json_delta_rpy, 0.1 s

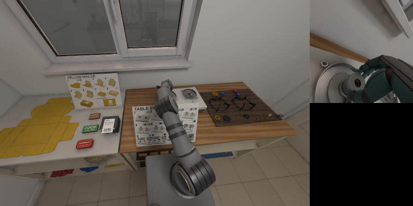R 691 -49 115, 7 -5 -100, 80 -59 9, 36, tips 13 15 104, 21 63 105, 5 64 105. Base. Head -6 49. Camera 18 151 754, 66 -7 -75, -10 -100 0

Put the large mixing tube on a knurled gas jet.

{"arm": {"position": {"x": -0.6, "y": 0.5, "z": -0.1}, "grip": 0.27}}
